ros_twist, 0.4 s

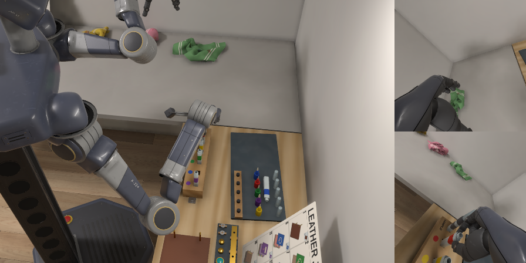R 486 -87 111, 7 6 -100, 52 85 9, 5, tips 16 33 124, 16 61 125, 7 45 62, -10 43 56, -22 42 50. L 478 263 381, 0 0 -100, -100 0 0, 96, tips 15 12 123, 21 -106 124, 4 -106 125, -13 -107 122, -28 -104 102. Base. Camera 97 -908 1041, 28 63 -72, 91 -40 0

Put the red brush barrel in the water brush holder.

right_twist: {linear: {x: 0.001, y: 0.000, z: -0.025}, angular: {x: 0.00, y: 0.00, z: 0.00}}
right_gripper: {position: 0.000}
right_thumb: {thumb_x: 0.000, thumb_y: 0.000, thumb_z: 0.000}
right_index: {index_x: 0.000, index_y: 0.000, index_z: 0.000}
right_middle: {middle_x: 0.000, middle_y: 0.000, middle_z: 0.000}
right_ring: {ring_x: 0.000, ring_y: 0.000, ring_z: 0.000}
right_little: {little_x: 0.000, little_y: 0.000, little_z: 0.000}
left_twist: {linear: {x: 0.000, y: 0.000, z: 0.000}, angular: {x: 0.00, y: 0.00, z: 0.00}}
left_gripper: {position: 0.096}
left_thumb: {thumb_x: 0.000, thumb_y: 0.000, thumb_z: 0.000}
left_index: {index_x: 0.000, index_y: 0.000, index_z: 0.000}
left_middle: {middle_x: 0.000, middle_y: 0.000, middle_z: 0.000}
left_ring: {ring_x: 0.000, ring_y: 0.000, ring_z: 0.000}
left_little: {little_x: 0.000, little_y: 0.000, little_z: 0.000}
cmd_vel: {linear: {x: 0.000, y: 0.000}, angular: {z: 0.000}}
